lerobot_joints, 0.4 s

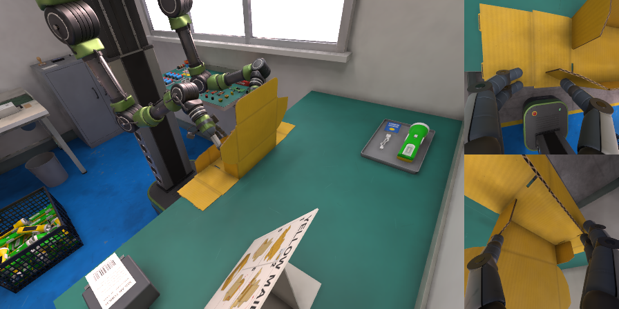R joints -18 5 114 -20 -77 -118, 565 -62 95, 28 35 -89, -80 61 -1, 126, tips 0 -72 146, 12 72 147, -12 71 148. L joints 20 2 107 61 -102 76, 523 224 49, 40 -26 -88, -10 -97 24, 60, tips 0 39 145, 12 -38 147, -12 -37 146. Torso joints 585. Base. Camera 1082 -510 602, -57 53 -63, 74 66 -12
{"right_j1.pos": -18.3, "right_j2.pos": 5.2, "right_j3.pos": 114.4, "right_j4.pos": -20.5, "right_j5.pos": -76.8, "right_j6.pos": -117.8, "right_grip.pos": 100, "right_thumb_x.pos": 0.0, "right_thumb_y.pos": -72.3, "right_thumb_z.pos": 146.0, "right_index_x.pos": 11.5, "right_index_y.pos": 72.4, "right_index_z.pos": 146.7, "right_middle_x.pos": -11.5, "right_middle_y.pos": 71.1, "right_middle_z.pos": 147.5, "left_j1.pos": 19.6, "left_j2.pos": 1.6, "left_j3.pos": 107.2, "left_j4.pos": 60.6, "left_j5.pos": -102.4, "left_j6.pos": 75.7, "left_grip.pos": 47, "left_thumb_x.pos": 0.0, "left_thumb_y.pos": 39.0, "left_thumb_z.pos": 145.4, "left_index_x.pos": 11.5, "left_index_y.pos": -38.0, "left_index_z.pos": 146.7, "left_middle_x.pos": -11.5, "left_middle_y.pos": -37.4, "left_middle_z.pos": 146.3, "t1.pos": 585.4, "forward.pos": 0.0, "left.pos": 0.0, "turn_left.pos": 0.0}

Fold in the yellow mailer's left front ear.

{"right_j1.pos": -17.8, "right_j2.pos": 5.5, "right_j3.pos": 112.6, "right_j4.pos": -19.0, "right_j5.pos": -76.9, "right_j6.pos": -118.2, "right_grip.pos": 88, "right_thumb_x.pos": 0.0, "right_thumb_y.pos": -67.1, "right_thumb_z.pos": 147.8, "right_index_x.pos": 11.5, "right_index_y.pos": 72.3, "right_index_z.pos": 146.8, "right_middle_x.pos": -11.5, "right_middle_y.pos": 68.3, "right_middle_z.pos": 147.5, "left_j1.pos": 9.2, "left_j2.pos": 6.7, "left_j3.pos": 103.7, "left_j4.pos": 56.3, "left_j5.pos": -97.8, "left_j6.pos": 86.3, "left_grip.pos": 48, "left_thumb_x.pos": 0.0, "left_thumb_y.pos": 39.4, "left_thumb_z.pos": 145.2, "left_index_x.pos": 11.5, "left_index_y.pos": -38.1, "left_index_z.pos": 146.6, "left_middle_x.pos": -11.5, "left_middle_y.pos": -37.8, "left_middle_z.pos": 146.0, "t1.pos": 584.6, "forward.pos": 0.0, "left.pos": -0.2, "turn_left.pos": 0.0}
